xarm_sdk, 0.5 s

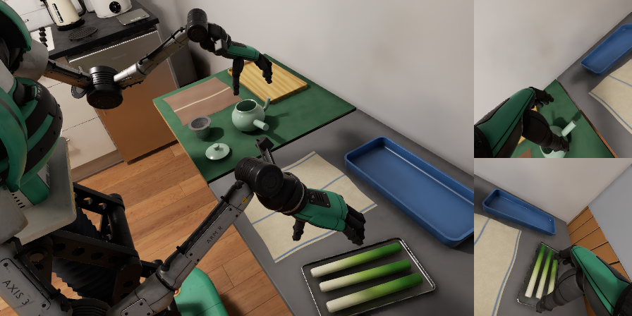R 463 -326 149, 0 0 -100, 92 -39 0, 92, tips 15 -5 125, 21 99 126, 4 104 126, -12 102 122, -28 99 105. L 560 120 237, 1 0 -100, -100 8 -1, 86, tips 15 2 126, 21 -98 126, 4 -100 125, -12 -100 122, -28 -100 104. Base. Camera 234 -616 692, 23 71 -66, 88 -44 -17
right.set_servo_cartesian([462.6, -325.6, 149.4, -180.0, -0.1, 66.8])
right.set_gripper_position(811)
right.move_thumb(15.1, -5.1, 125.0)
right.move_index(20.9, 99.3, 126.3)
right.move_middle(4.0, 103.8, 125.8)
right.move_ring(-12.5, 102.3, 121.7)
right.move_little(-27.7, 99.4, 104.9)
left.set_servo_cartesian([559.6, 119.8, 237.1, -179.4, 0.1, -94.5])
left.set_gripper_position(761)
left.move_thumb(15.3, 1.7, 125.7)
left.move_index(21.0, -98.1, 126.0)
left.move_middle(4.1, -100.4, 125.5)
left.move_ring(-12.4, -100.1, 121.5)
left.move_little(-28.2, -100.4, 104.5)
base.move(0.0, 0.0, 0.0)

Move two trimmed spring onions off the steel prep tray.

right.set_servo_cartesian([476.5, -346.3, 152.3, -180.0, -0.2, 45.5])
right.set_gripper_position(752)
right.move_thumb(15.2, -4.2, 124.8)
right.move_index(20.7, 99.1, 126.0)
right.move_middle(4.0, 96.9, 125.5)
right.move_ring(-12.4, 97.7, 121.7)
right.move_little(-27.8, 98.4, 104.9)
left.set_servo_cartesian([539.0, 114.3, 238.4, -179.2, 0.1, -98.5])
left.set_gripper_position(704)
left.move_thumb(15.4, -0.9, 124.8)
left.move_index(21.0, -94.1, 126.0)
left.move_middle(4.1, -93.1, 125.5)
left.move_ring(-12.4, -93.2, 121.5)
left.move_little(-27.3, -96.4, 106.5)
base.move(0.2, 0.2, 0.0)
